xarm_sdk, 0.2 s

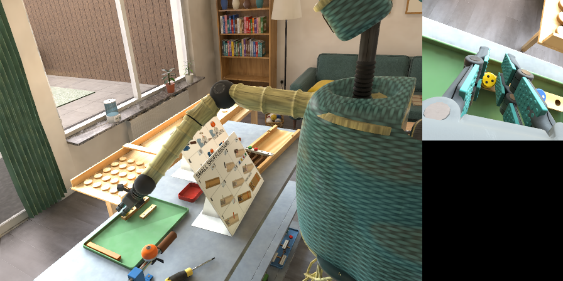R 939 159 54, 67 8 -73, 13 -99 1, 20. Base. Camera -88 845 928, 53 -72 -44, -82 -56 -8
arm.set_servo_cartesian([939.2, 159.2, 54.0, 179.1, -42.8, 7.9])
arm.set_gripper_position(154)
base.move(0.0, 0.0, 0.0)

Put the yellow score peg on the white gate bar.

arm.set_servo_cartesian([939.4, 159.1, 65.7, 179.1, -42.7, 7.9])
arm.set_gripper_position(4)
